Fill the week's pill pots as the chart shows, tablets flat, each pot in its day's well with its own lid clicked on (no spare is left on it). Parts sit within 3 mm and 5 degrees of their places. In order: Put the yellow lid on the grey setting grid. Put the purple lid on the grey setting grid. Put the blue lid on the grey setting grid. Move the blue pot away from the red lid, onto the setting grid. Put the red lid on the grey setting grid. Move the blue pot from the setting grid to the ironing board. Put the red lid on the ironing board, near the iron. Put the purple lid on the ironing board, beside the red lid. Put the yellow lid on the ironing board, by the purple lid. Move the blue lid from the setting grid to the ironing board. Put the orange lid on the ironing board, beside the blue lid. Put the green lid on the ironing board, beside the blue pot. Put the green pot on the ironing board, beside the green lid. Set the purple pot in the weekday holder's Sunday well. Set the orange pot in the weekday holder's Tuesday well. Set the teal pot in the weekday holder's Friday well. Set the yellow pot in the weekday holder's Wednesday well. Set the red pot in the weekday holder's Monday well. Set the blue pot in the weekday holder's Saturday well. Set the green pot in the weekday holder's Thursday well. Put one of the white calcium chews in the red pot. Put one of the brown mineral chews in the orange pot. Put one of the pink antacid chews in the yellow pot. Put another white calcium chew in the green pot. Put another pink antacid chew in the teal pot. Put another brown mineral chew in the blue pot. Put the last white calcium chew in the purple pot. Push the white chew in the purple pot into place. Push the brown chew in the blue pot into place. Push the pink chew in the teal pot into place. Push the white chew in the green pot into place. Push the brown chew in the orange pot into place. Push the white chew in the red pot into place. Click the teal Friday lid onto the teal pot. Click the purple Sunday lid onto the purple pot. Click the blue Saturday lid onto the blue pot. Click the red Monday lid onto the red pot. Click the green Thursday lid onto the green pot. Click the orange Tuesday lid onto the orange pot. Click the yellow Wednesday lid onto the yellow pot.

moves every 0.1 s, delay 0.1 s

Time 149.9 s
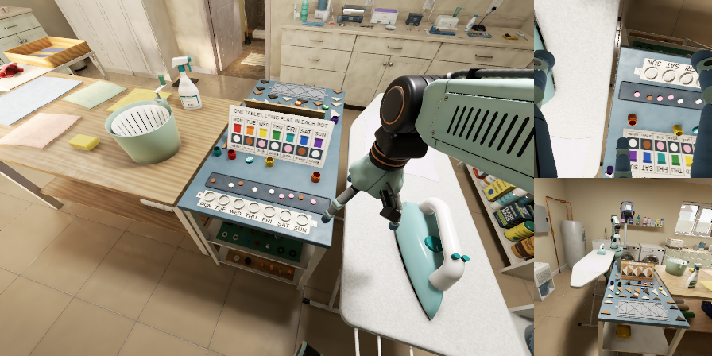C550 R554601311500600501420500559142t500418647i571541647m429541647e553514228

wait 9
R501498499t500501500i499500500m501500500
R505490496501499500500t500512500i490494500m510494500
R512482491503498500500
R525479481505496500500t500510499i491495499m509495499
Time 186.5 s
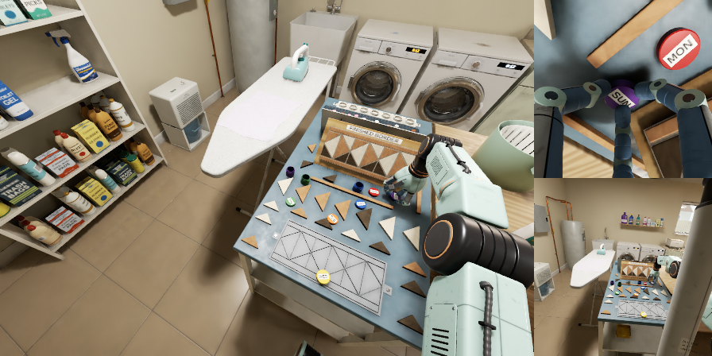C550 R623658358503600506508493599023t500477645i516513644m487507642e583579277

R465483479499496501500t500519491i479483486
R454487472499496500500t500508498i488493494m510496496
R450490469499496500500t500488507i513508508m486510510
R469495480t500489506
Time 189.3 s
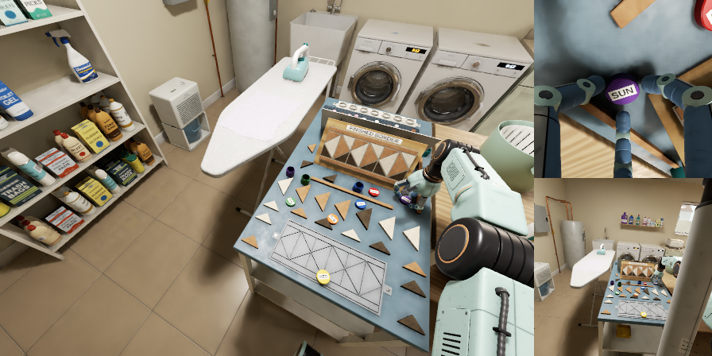C550 R635662357507599512507488599040t500472646i525514646m476514646e589584276

R500502500t500504500i497498500m504498500
Rt500498501i502501501m498501501
Rt500502499i497498499m503498499
Rt500505498i494497498m505497498
Rt500505499
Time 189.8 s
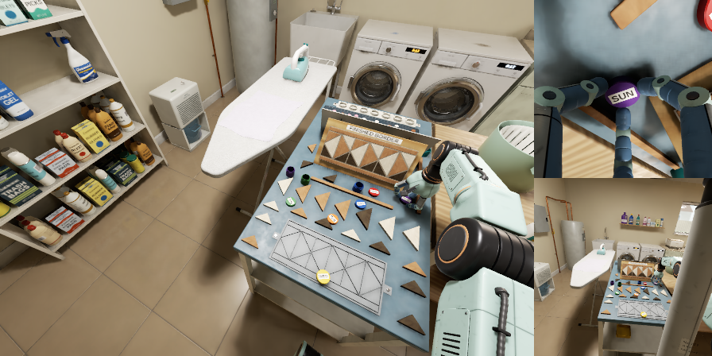C550 R635662357507599512507487599032t500475646i521512645m480512645e589584276

hold
R500500500m505497499
R499492499
R495483497
R481480490500498500500t500504499i496497499m505497499
R465481482499496501500t500505498i495496498m506496497
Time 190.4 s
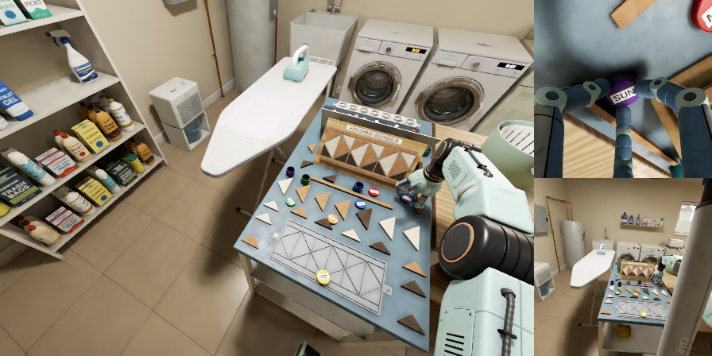C550 R633657356507599512507487599029t500476646i519511645m482511645e586573274

R453485475498495501500t500506498i493496498m507496497
R446489472497494501500i492495497m508495496
R443492470497493502500t500507498i491495496m509494496
R443495470497493502500t500508497i490494495m510494495
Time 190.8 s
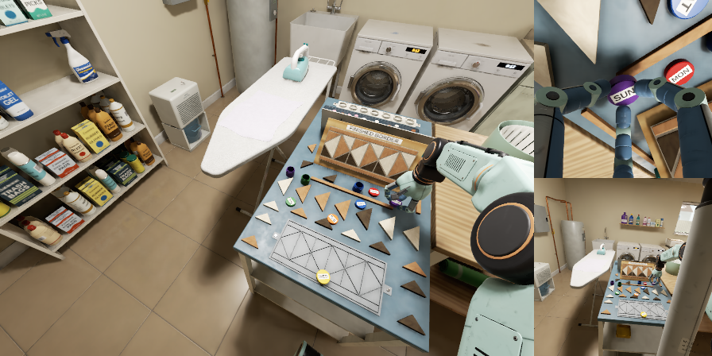C550 R612652345505599511498490599028t500477645i519511646m482511645e576549267

R440497469497493502500i489494494m511493494
R441498471497493501500t500509496i488493494m512492494
R442500471496493501500t500510496i487492493m513492493
R442501471496493502500t500511495i486491492m514491492
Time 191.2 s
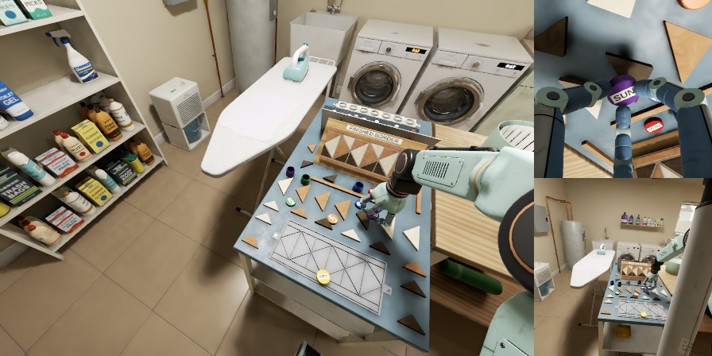C550 R586650332503600508488493599027t500478645i519511645m482511646e565536259

R441502470497493502500t500511495i485491492m516491491
R442503470497494501500t500512495i484490491m517490491
R442505470497494501500t500513495i483489491m518490490
R444507472497493501500t500513494i482489490m519489489
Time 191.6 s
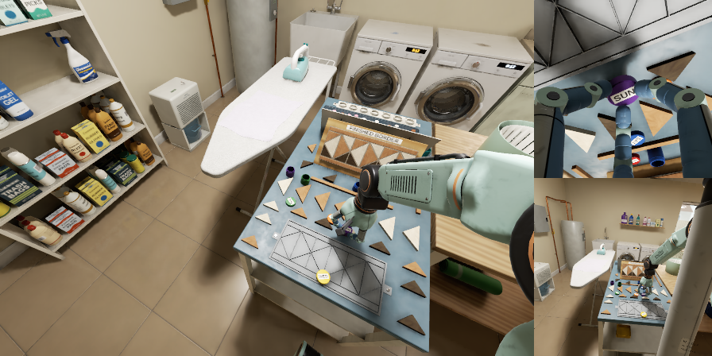C550 R560652319501600504478496597027t500478645i519512645m482511646e555528254

R450509475497494501500t500514494i481488489m520488488
R458511479497495501500t500515493i480488488
R475514488498497501500i479487487m521487487
R489515495
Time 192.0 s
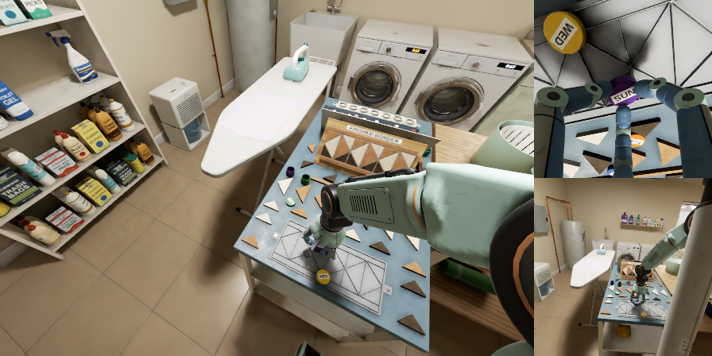C550 R540656308501600501470500595027t500479645i519512646m482511646e549527254

R498510499t500509496i486491492m514491492
Rt500497500i500499498m500500498
R500504500t500489501i511505501m490507500
Rt500488501i513507502m488508501
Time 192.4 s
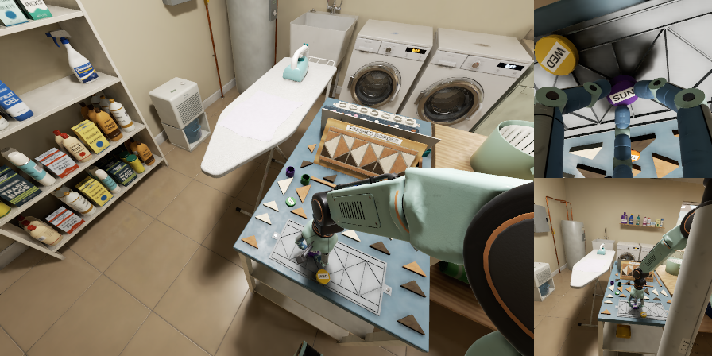C550 R539659308500600500469500595029t500475645i518511644m481510645e548528255

Rt500490501i512507502m489507502
Rt500496501i505503501m495503501
hold
Rt500501500
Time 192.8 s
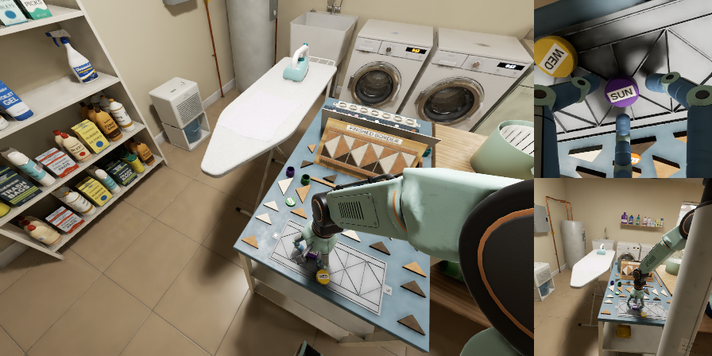C550 R539660308500600500469500595055t500465647i531518647m470518646e548529255

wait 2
R500492500
R501485501
R507484506500503500500t500508498i490494497m509495497
R515486513500506500500t500503500i497498500m503498500
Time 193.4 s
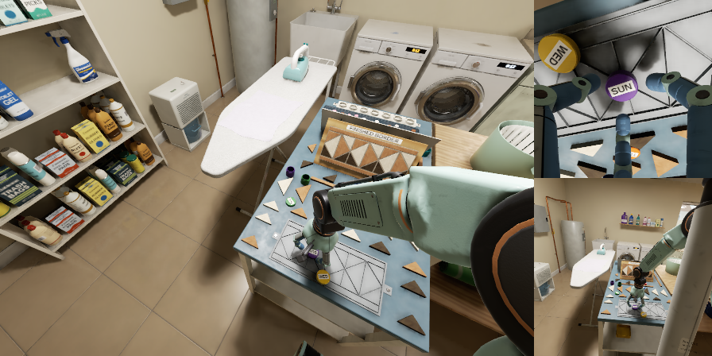C550 R539655308500600500470500595054t500465647i530518647m470517646e549527253

R526489523500511500500t500510497i487493496m512493496
R536493531500515500500t500498501i502501501m498501501
R541495536500517500500t500497501
R541498536500518500500
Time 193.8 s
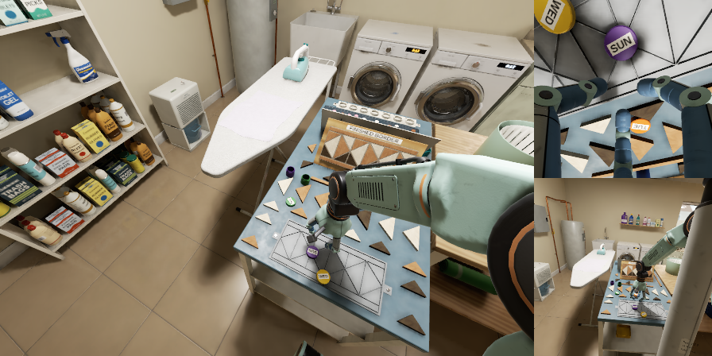C550 R552651319500600500488500599039t500471646i523514645m476514645e554530257

R542500536500518499500
R542501536500518499500m499501501
R542503537501518499500
R541504536501518499500
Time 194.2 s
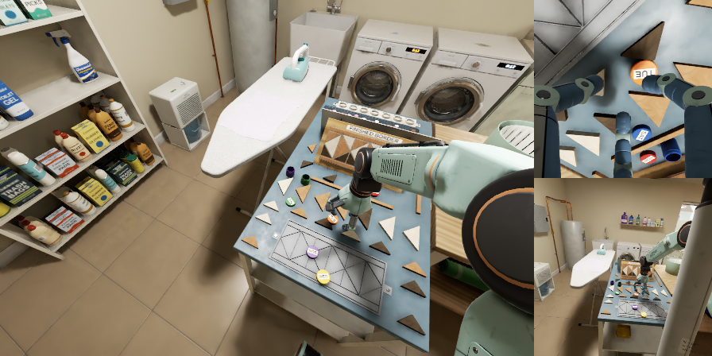C550 R570651335500600499516501599047t500468646i527516646m472516646e562541266

R541506536501518500500
R539508533501516500500
R530511525501513499500
R519511517501509499500
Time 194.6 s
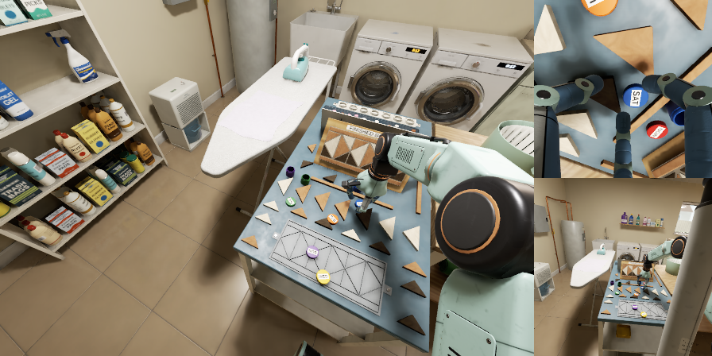C550 R588653350499600500540501591047t500468646i527516646m472516647e569557274

R509507509
hold
hold
hold
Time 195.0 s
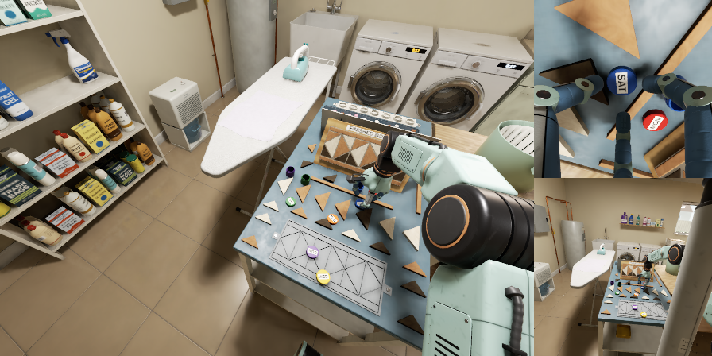C550 R591656353500600500545500589047t500468646i527516646m472516647e570560276

R499506501
R498513501
R498515501
R499514501
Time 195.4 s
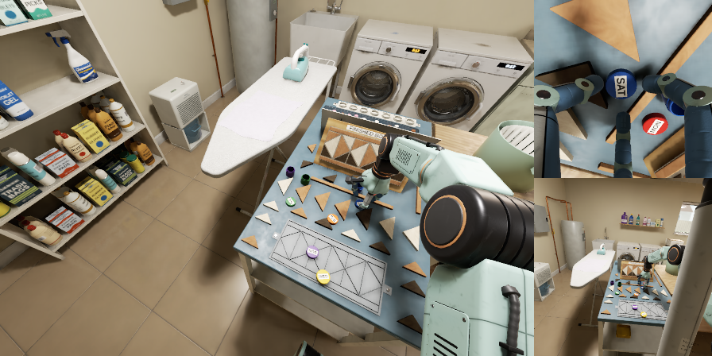C550 R591659353500600500545500589047t500468646i527516646m472516647e570562277

R500510500
R500506500
hold
hold
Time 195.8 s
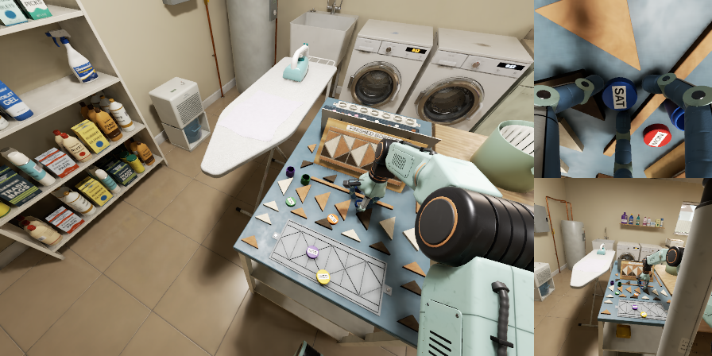C550 R591663354500600500545500589047t500468646i527516646m472516647e570564278

Rt500505500i496497500m505497500
Rt500503499i497498499m504497499
Rt500512496i485491494m516490494
R500501500t500522491i473485486m527484485
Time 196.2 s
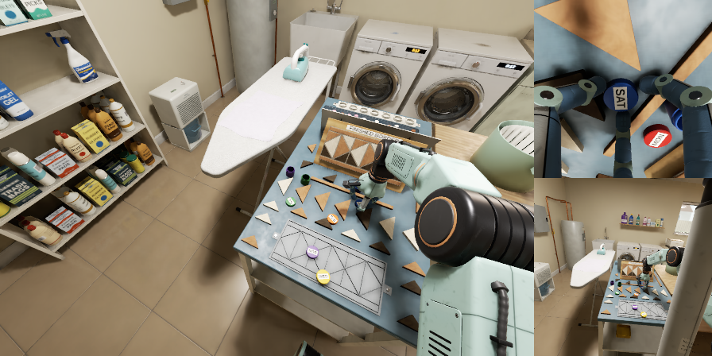C550 R591663354500600500545500589035t500473645i522512645m478513645e570564278

Rt500527487i468482479m532481478
Ri470483480
hold
Ri471483481
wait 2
R499491499
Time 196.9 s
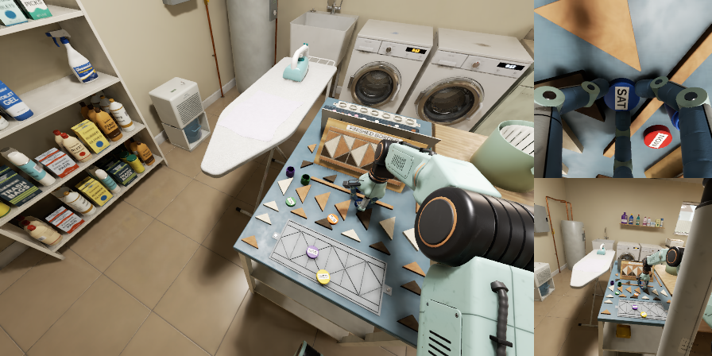C550 R591663354500600500545500589031t500475645i519511644m479512645e570564278

R496482496
R486480483500499500500
R475484469499497500500
R465489458499496500500
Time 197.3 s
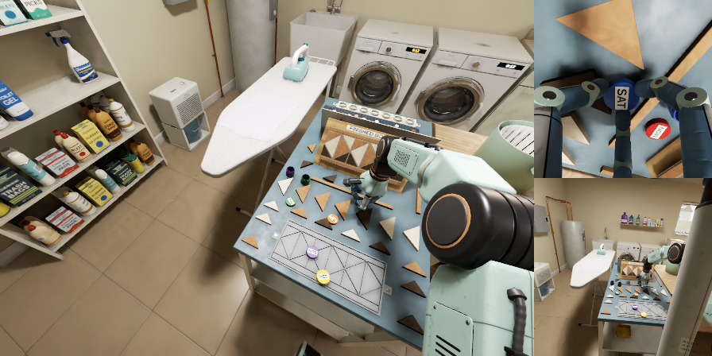C550 R586657348500600501544499590031t500475645i519511644m479512645e567552272

R459494451499495500500
R457498449500495500500
R458501450500496501500
R462505454499496501500
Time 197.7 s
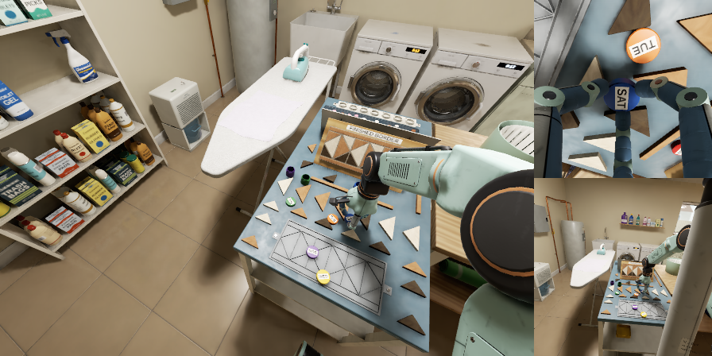C550 R569655327501600501538499593031t500475645i519511644m479512645e559534260

R468509462498496500500
R480513477
R491515490t500520491i478487487m524485486
R498510497500500501500t500507498i492495497m509495497
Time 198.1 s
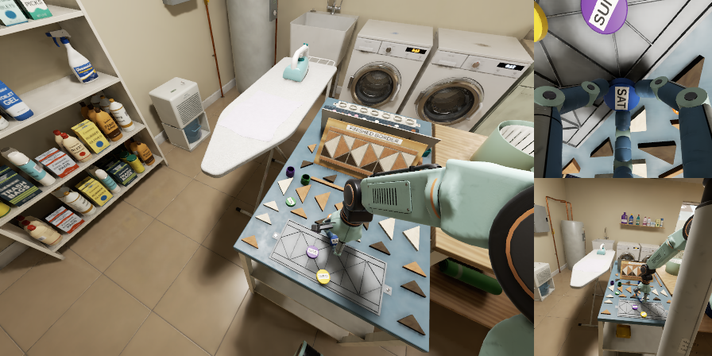C550 R557659313501600500534500594032t500475645i519511644m479512645e556532258

R500503500t500499500i501500500m499500500
Rt500497500i502501500m498501500
Rt500496500i503502500m496502500
Rt500492500i508505501m493505500
